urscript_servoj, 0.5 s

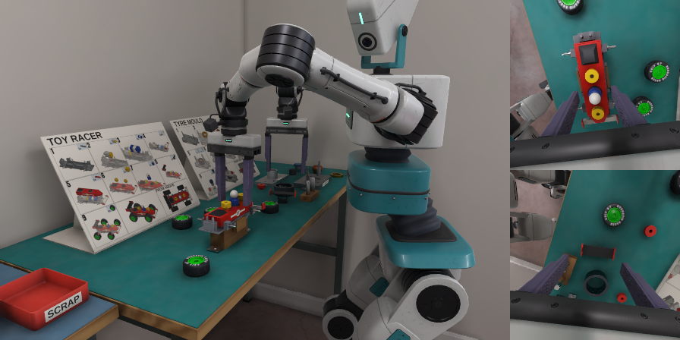R joints 114 46 -104 131 -76 82 -5, 326 -160 117, 1 0 -100, 100 -5 1, 103. L joints 117 36 -116 108 108 -75 136, 431 156 105, 0 0 -100, 95 -32 0, 64. Torso joints 301. Base. Camera 230 1056 392, 16 -96 -22, -99 -16 1
servoj([1.9844, 0.8064, -1.8209, 2.2811, -1.3252, 1.4310, -0.0956]) # right
rq_move(49) # right
servoj([2.0396, 0.6339, -2.0270, 1.8846, 1.8817, -1.3105, 2.3669]) # left
rq_move(128) # left
set_torso([0.301])
set_base([0.000, 0.000, 0.0000])

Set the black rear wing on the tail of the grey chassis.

servoj([1.9661, 0.8046, -1.8321, 2.2827, -1.3507, 1.4189, -0.0918]) # right
servoj([2.0622, 0.6371, -2.0074, 1.8768, 1.9086, -1.3422, 2.3577]) # left
rq_move(108) # left
set_base([0.000, 0.000, 0.0003])
